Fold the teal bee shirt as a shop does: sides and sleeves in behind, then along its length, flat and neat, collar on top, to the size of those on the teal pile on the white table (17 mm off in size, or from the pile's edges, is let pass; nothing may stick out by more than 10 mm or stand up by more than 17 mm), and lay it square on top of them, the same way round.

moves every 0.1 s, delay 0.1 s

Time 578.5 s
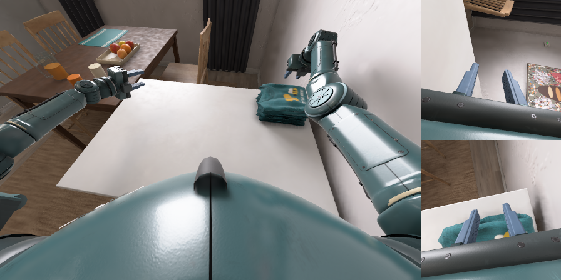C554 R595596414509583555599500484039e568554312 L426588399551525582524404514042e383563281 E500554

R501510505504500499494
R500512502503500500494
R500514500501500500494
R499513499499499500494
R500510498499500500494
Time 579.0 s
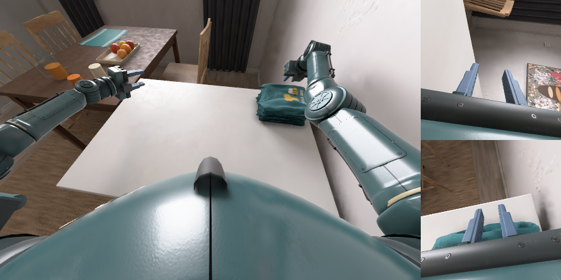C554 R595601416510580559599500484027e568556311 L426588399551525582524404514042e383563281 E500554

R499508497499500500494
R499506497499500500495
hold
R500501500
R500500500
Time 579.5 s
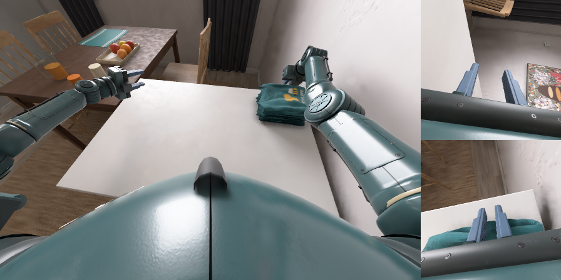C554 R595605415509581558599500484016e568558311 L426588399551525582524404514042e383563281 E500554

hold
hold
R500500499
R500500498499500501500
R500500497498500501500
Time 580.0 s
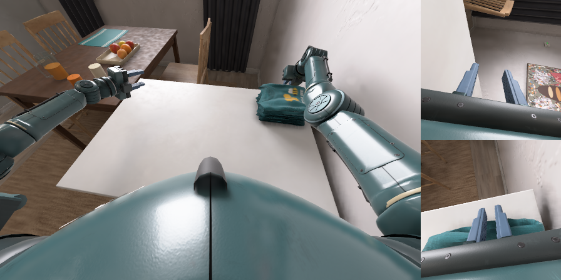C554 R595605414509581558599500484016e568558311 L426588399551525582524404514042e383563281 E500554

R500499496497500500500
R499500495496500500500
R499500495496500501500
R500501495496500501500
R499501495497500500500
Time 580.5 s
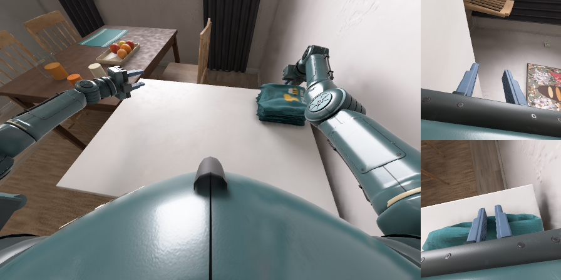C554 R594605412508584553599500484016e568557311 L426588399551525582524404514042e384563281 E500554

R499500494497500500500
R498501494496500501500
R499501495496500501500
R500501495497500500500
R500501495497500500500
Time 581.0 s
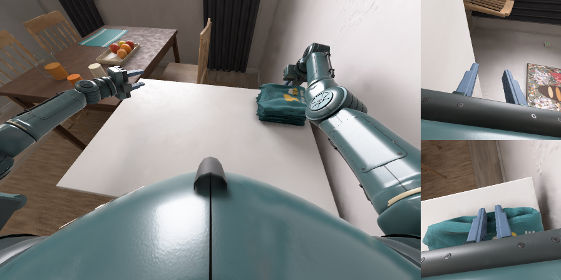C554 R594606410507588547599500484016e568556311 L426588399551525582524404514042e383563281 E500554

R499501495497500501500
R499502496497500501500
R499503496
R500502497498500500500
R499502498
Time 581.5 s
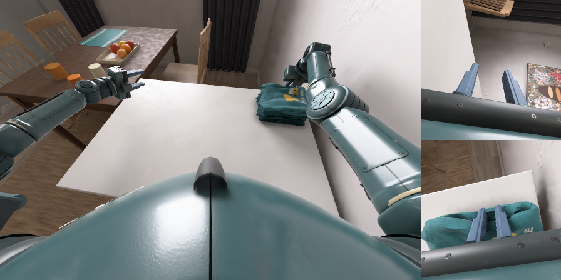C554 R594607407507590543599500484016e568556311 L426588399551525582524404514042e383563281 E500554

R500501499
hold
R500501500
hold
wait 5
R500501500499500500500
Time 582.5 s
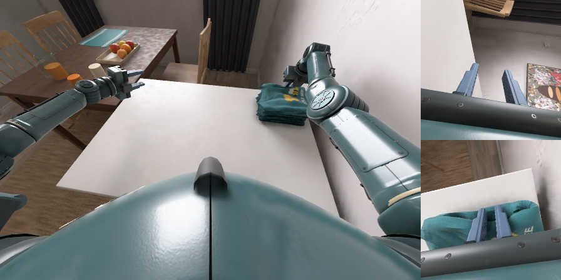C554 R594607407507590542599500484016e569556311 L426588399551525582524404514042e384563281 E500554

R500501499
R500500498499500500500
R499501497498500500500
R499500497
R500500497498500501500
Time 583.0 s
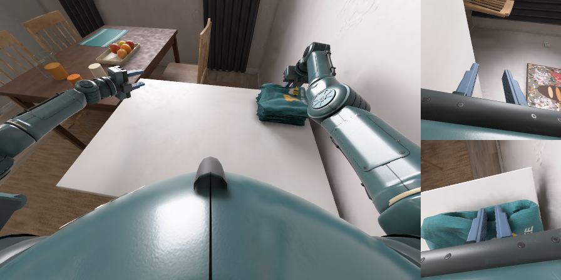C554 R593607406507591540599500484016e569555312 L426588399551525582524404514042e384563281 E500554

R500501498
hold
R500501499
hold
hold
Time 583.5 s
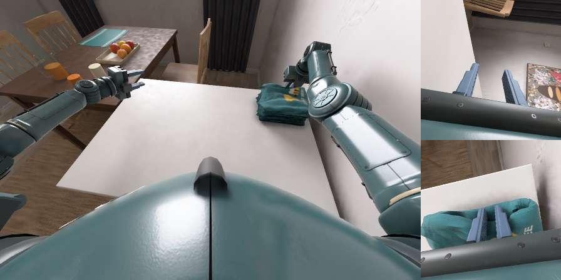C554 R593607405506592539599500484016e569555312 L426588399551525582524404514042e384563281 E500554

R500499500
R500497500
R500495500
R499494501501500500500
R500494502502500499500
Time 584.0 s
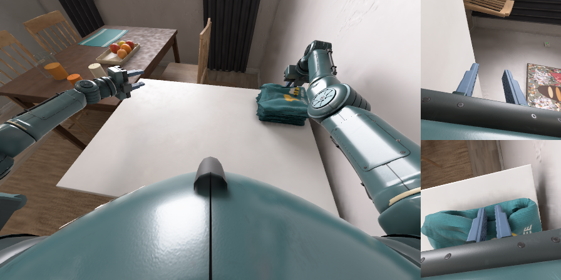C554 R593606405506592539599500484016e568555312 L426588399551525582524404514042e383563281 E500554

R500495503502500499500
R501495505503500500500
R501495506503500500500
R502497507503500499500
R502500507504500499500
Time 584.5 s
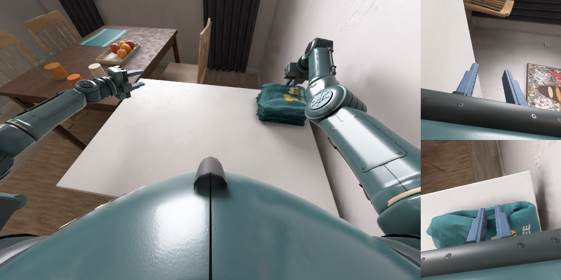C554 R593603407507590543599500485016e568555312 L426588399551525582524404514042e383563281 E500554

R501503506504500500500
R500506505503500500500
R501506503
R501505500499500500500
R500505498498500500500
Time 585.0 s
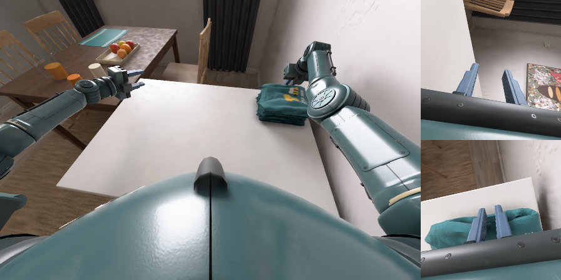C554 R594605410507588547599500484016e570554312 L426588399551525582524404514042e383563281 E500554

R500505497498500500500
R499505497
R499503497
R499502498
R500501499499500500500
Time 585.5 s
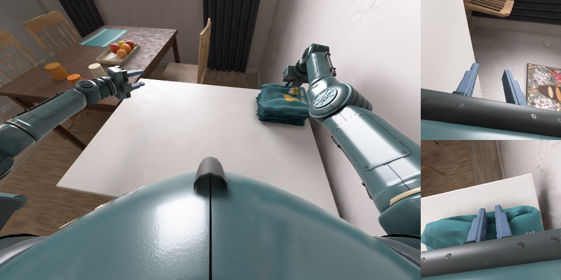C554 R594607409507589545599500484016e569555311 L426588399551525582524404514042e383563281 E500554

hold
hold
hold
hold
R500501500500500500505
hold
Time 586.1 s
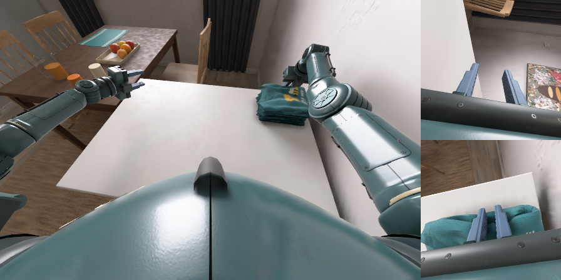C554 R594607409507589545599500484020e569555312 L426588399551525582524404514042e384563281 E500554

hold
hold
R500501500500500500507
hold
R499501500500500500506
hold
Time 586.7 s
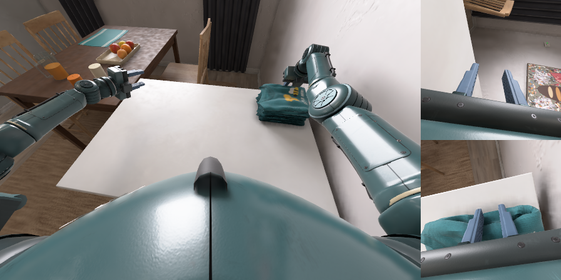C554 R594607409507589545599500484032e569555312 L426588399551525582524404514042e384563281 E500554

R500501499500500500507
hold
R499501500500500501506
hold
R500501500499500500506
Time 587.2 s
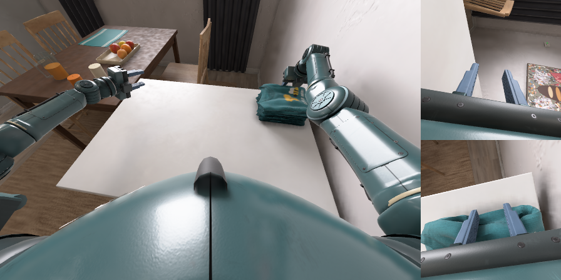C554 R594607408507589545599500484046e569556311 L426588399551525582524404514042e384563281 E500554

hold
R500501500500500500507
hold
R500501500
hold
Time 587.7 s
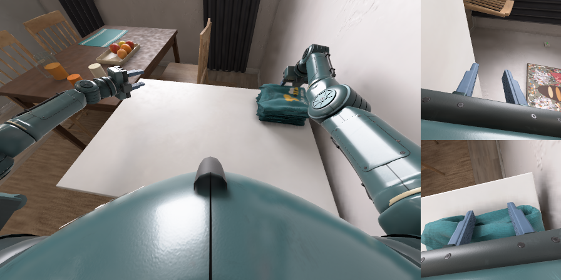C554 R594607409507589545599500484058e569555312 L426588399551525582524404514042e384563281 E500554

hold
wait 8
R500498500
R500495500
R500491501
R501488502
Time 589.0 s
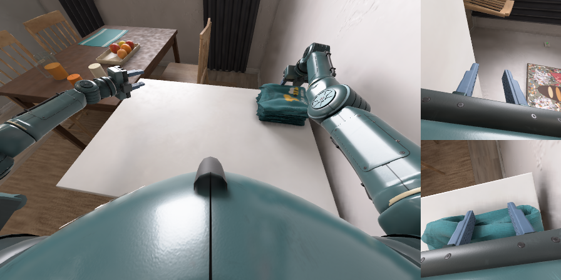C554 R594606408507589545599500484058e569555311 L426588399551525582524404514042e383563281 E500554

R501485503
R501485502501500500500
R500485502
R499487500
R499487496498500500500
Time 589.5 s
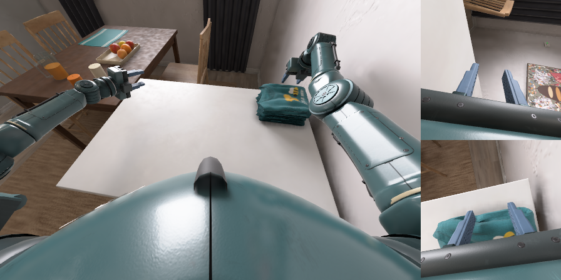C554 R594597409507589546599500484058e568553312 L426588399551525582524404514042e383563281 E500554

R498489491496500500500
R498490489496500500500
R498494487496500501496
R498497486496500501500
R498499486496500501497
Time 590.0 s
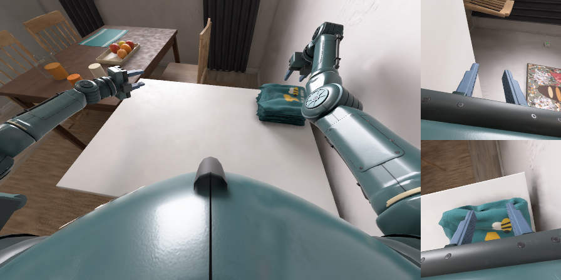C554 R593593403506592539599500484054e564556312 L426588399551525582524404514042e383563281 E500554

R497500487496500500500
R497502488496500500500
R498502490
R500501492498500501500
hold
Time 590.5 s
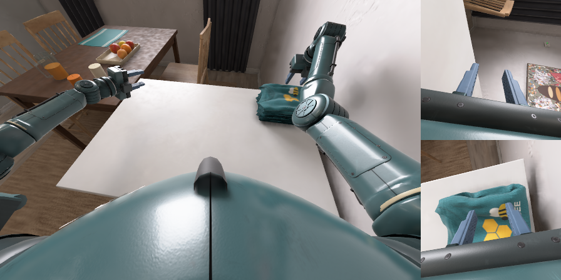C554 R592594397506594535599500484051e562560311 L426588399551525582524404514042e384563281 E500554

hold
hold
R500501497500500500497
R500502494499500500495
R499505492
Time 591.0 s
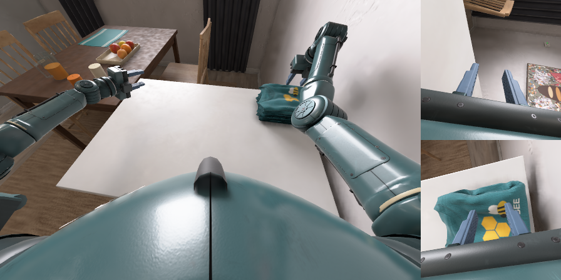C554 R592594396505594534599500484046e562561310 L426588399551525582524404514042e383563281 E500554

R499507490498500500500
R500508492498500500500
R501509495498500500500
R500510498
R500511499500500500497
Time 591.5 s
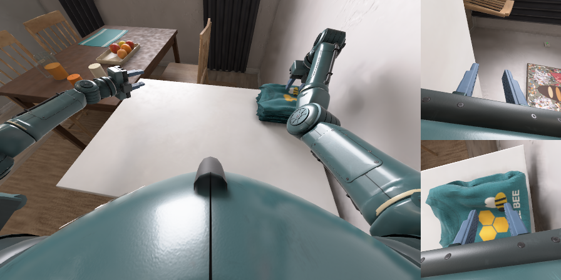C554 R592598392505595531599500484046e560566309 L426588399551525582524404514042e383563281 E500554

R500509500500500500500
R500507500
hold
hold
hold
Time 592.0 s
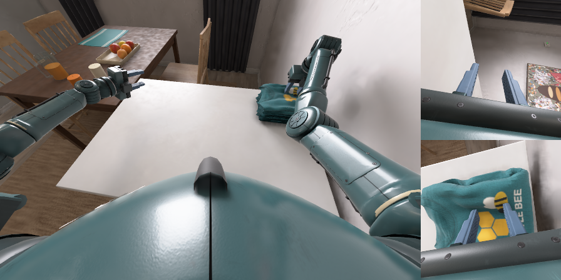C554 R592602392505595531599500484043e560567308 L426588399551525582524404514042e383563281 E500554

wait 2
R500500501
R501500502
R501501504
R501501505501500500500
R501501506
R501501506501500500500
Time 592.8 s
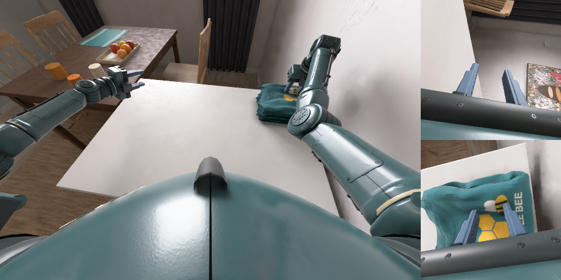C554 R592602394505595531599500484043e561565309 L426588399551525582524404514042e383563281 E500554

R501501506
R501501507501500500500
R501502507502500500500
R502502506
R501501506502500499500
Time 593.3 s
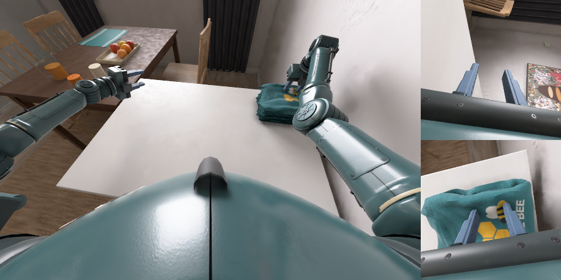C554 R593603398505594533599500484043e563562310 L426588399551525582524404514042e383563281 E500554

R501500506
R500501504501500500500
R501500503
hold
hold
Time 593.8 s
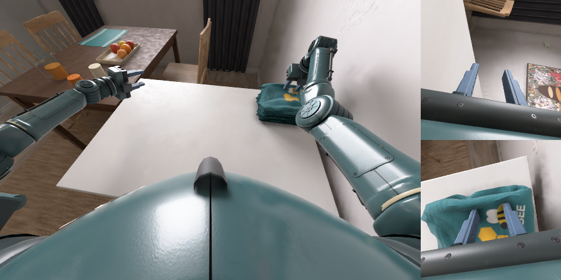C554 R593603400505593535599500484043e564561310 L426588399551525582524404514042e383563281 E500554

hold
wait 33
R500501501
R500501502
R501500503
hold
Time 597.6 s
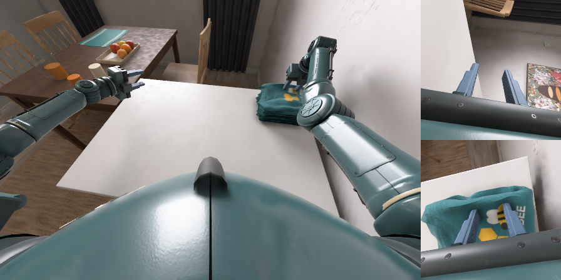C554 R593603400505593535599500484043e565560311 L426588399551525582524404514042e383563281 E500554

hold
hold
R500499500
R500497501
R500494501501500500500
R500493500501500500497
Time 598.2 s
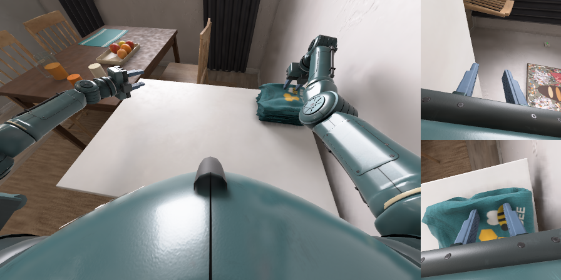C554 R593602401505593535599500484043e566559311 L426588399551525582524404514042e383563281 E500554

R499493500501500500496
R499492501
R499493500
R500493501501500500494
R500494502
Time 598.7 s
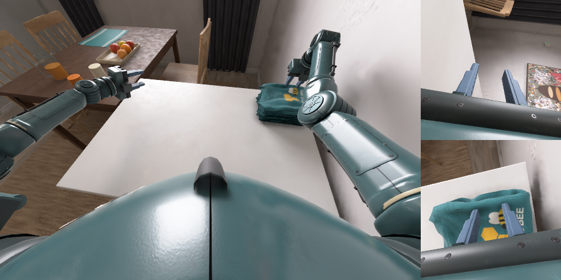C554 R593598401506593537599500484035e564559311 L426588399551525582524404514042e384563281 E500554

R499494503501500499494
R498493505502500499500
R498494506502500500494
R499497507502500500500
R500499507502500500494
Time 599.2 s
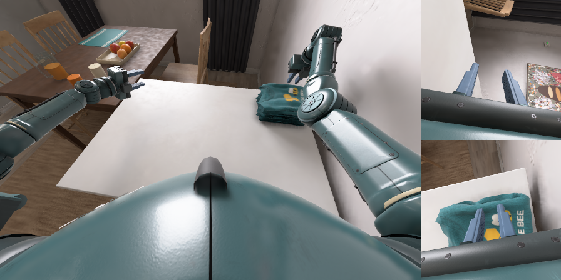C554 R593595403506592539599500484021e564557312 L426588399551525582524404514042e384563281 E500554

R500501506502500500500
R501502506503500499500
R501503505
R501503503501500500500
hold
